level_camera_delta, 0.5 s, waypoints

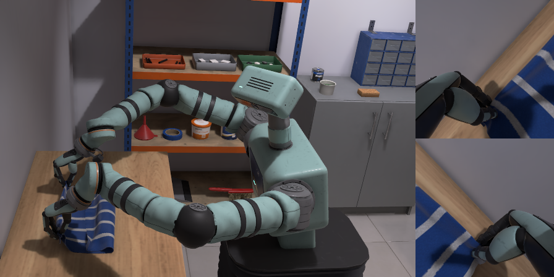R -357 812 1265, -5 100 -1, -99 -6 -13, 0, tips 13 29 105, 18 40 105, 4 38 105. L -316 813 1030, -5 100 -1, 99 5 13, 0, tips 13 -30 105, 18 -41 105, 3 -38 105. Base. Camera 850, 4 45 89, 100 -8 0

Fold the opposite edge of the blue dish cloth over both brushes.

R509486501500500502500t504533483i497480489m500490493 L508485501500500503501t504468483i498520489m502510494 B500500500
